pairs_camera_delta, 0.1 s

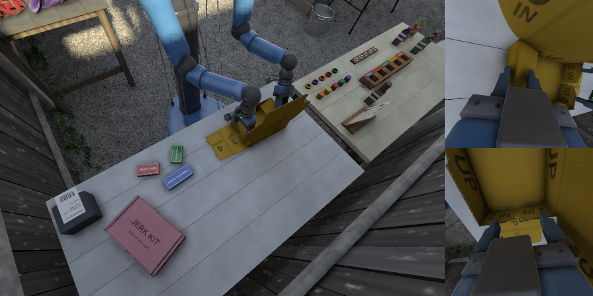R 91 -93 955, -7 44 89, 55 76 -33, 86. L 289 -189 1023, -4 88 48, -78 27 -56, 36. Base. Camera 893, 8 -43 -90

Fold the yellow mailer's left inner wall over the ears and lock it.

R: position x=-5 y=+5 z=+19 rotation rx=+0.6 ry=-0.6 rz=+0.2 grip=+2 | L: position x=-6 y=+14 z=+19 rotation rx=+4.7 ry=+6.2 rz=-2.3 grip=-1 | base forward=+0 left=+0 turn_left=+0.0
